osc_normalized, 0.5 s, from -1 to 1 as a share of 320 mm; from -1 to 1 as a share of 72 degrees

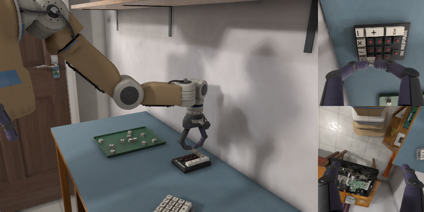R 283 26 336, 0 0 -100, 0 100 0, 126, tips 0 -74 146, 0 74 147. L 168 719 42, 0 -1 -100, -26 -96 1, 9, tips 0 14 130, 0 -12 131. Base. Camera 740 -11 514, -68 66 -31, 70 72 0

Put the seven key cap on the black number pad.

[0.000, 0.000, 0.000, 0.000, 0.000, 0.000, -1.00, 0.000, 0.000, 0.000, 0.000, 0.000, 0.000, 0.000, 0.001, -0.030, 0.000, 0.000, 0.000, 1.00, 0.000, 0.018, 0.012, 0.000, -0.028, 0.016, 0.000, 0.000, 0.000]
